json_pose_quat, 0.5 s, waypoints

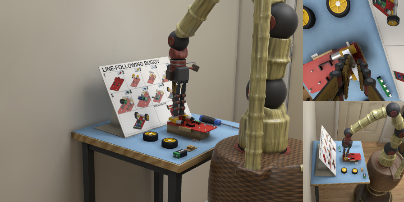R 436 -68 95, 0 0 -100, 93 -38 0, 15. Camera -536 1262 534, 62 -75 -24, -77 -64 1
{"arm": {"position": [0.436, -0.068, 0.095], "rotation": [0.002, -0.830, -0.557, 0.001], "gripper": 0.015}}

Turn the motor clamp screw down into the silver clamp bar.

{"arm": {"position": [0.429, -0.069, 0.095], "rotation": [0.001, -0.375, -0.927, 0.000]}}
